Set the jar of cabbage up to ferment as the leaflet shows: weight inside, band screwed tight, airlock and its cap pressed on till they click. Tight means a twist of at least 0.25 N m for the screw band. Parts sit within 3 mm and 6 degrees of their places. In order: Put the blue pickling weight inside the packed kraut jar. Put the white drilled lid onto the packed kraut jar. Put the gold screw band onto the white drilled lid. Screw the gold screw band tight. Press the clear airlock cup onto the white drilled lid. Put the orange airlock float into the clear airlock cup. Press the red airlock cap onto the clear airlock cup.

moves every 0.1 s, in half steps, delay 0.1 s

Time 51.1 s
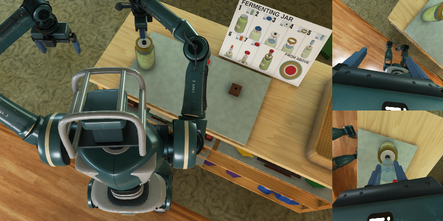C569 R476767442499600500496500600035e526717386 L408728392500600500600500498110e355692341

R500502500
R502510499
R502518499
R502516499
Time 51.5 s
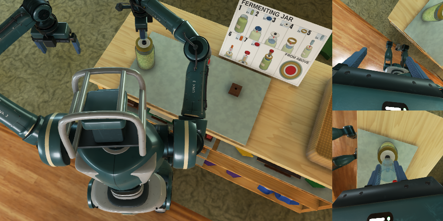C569 R476768442499600500496500600035e527718387 L408728392500600500600500498110e355692341

hold
hold
hold
R500502500
R500504500
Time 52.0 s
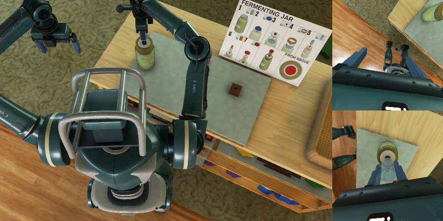C569 R476769442499600500496500600035e527719387 L408728392500600500600500498110e355692341

R500508500
R501510502
R500512500
R500512500
